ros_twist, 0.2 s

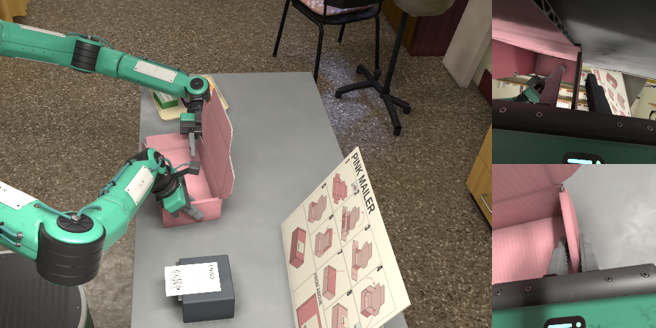R 635 -166 836, 57 5 -82, 4 -100 -4, 16. L 675 52 836, -9 -92 -39, 100 -8 -5, 34. Base. Camera 512 -1129 1847, 18 73 -66, 98 -20 5

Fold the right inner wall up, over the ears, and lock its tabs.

right_twist: {linear: {x: -0.001, y: 0.000, z: -0.042}, angular: {x: 0.00, y: 0.00, z: 0.00}}
right_gripper: {position: 0.009}
left_twist: {linear: {x: -0.002, y: 0.030, z: 0.007}, angular: {x: 0.00, y: -0.03, z: 0.09}}
left_gripper: {position: 0.039}
cmd_vel: {linear: {x: 0.000, y: -0.001}, angular: {z: 0.00}}
